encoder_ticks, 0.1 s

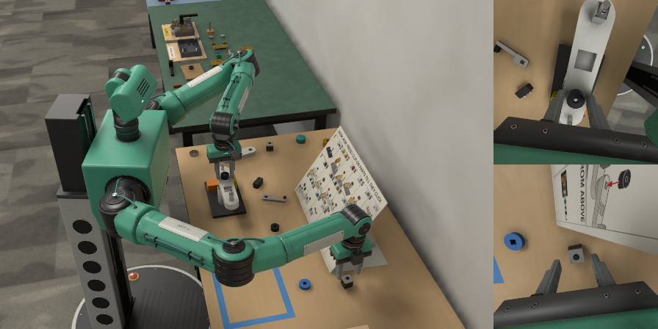R joints 97 34 -99 68 -83 87 -79, 736 -275 62, 1 0 -100, 93 38 1, 51. L joints 110 35 -91 137 109 -86 29, 342 97 133, 0 1 -100, -95 -31 0, 38. Torso joints 493. Base. Camera 497 -1443 1325, -4 80 -60, 100 5 -1
3148,2439,921,2821,1102,3033,1147,51,3296,2443,1011,3603,3284,1072,2379,38,493,0,0,2048

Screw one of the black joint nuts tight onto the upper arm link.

3148,2439,921,2821,1102,3033,1147,51,3322,2444,987,3605,3290,1093,2670,38,493,0,0,2048
